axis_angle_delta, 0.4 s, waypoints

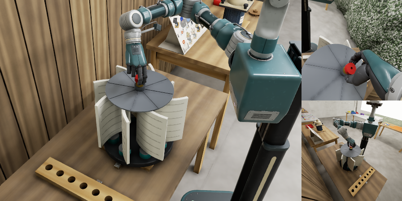R 443 -139 1071, 0 0 -100, -25 97 0, 43, tips 15 17 125, 24 76 125, 6 76 125, -10 40 66, -21 39 60. Base. Camera 416 863 1801, -2 -76 -64, -100 -1 4

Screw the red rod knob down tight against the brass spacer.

position: -0.1 0.0 0.0; rotation: 0.00 0.00 1.00 45.5; gripper: 4.3; thumb: 0.0 0.0 0.0; middle: 0.0 0.0 0.0; little: 0.0 0.0 0.0
base: 0.0 0.0 0.0
